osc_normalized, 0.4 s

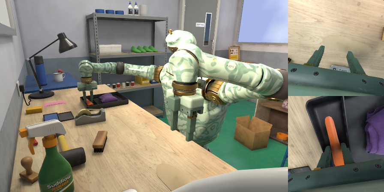R 580 -365 934, 1 1 -100, -100 0 -1, 29. L 481 406 1049, 0 -1 -100, 2 100 -1, 62. Base. Camera 827 795 1319, -47 -83 -30, -87 49 0

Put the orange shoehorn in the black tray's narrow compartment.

[-0.001, 0.005, -0.089, 0.000, 0.000, 0.000, 0.56, 0.000, 0.000, 0.000, 0.000, 0.000, 0.000, -0.12, 0.000, 0.000, 0.000]
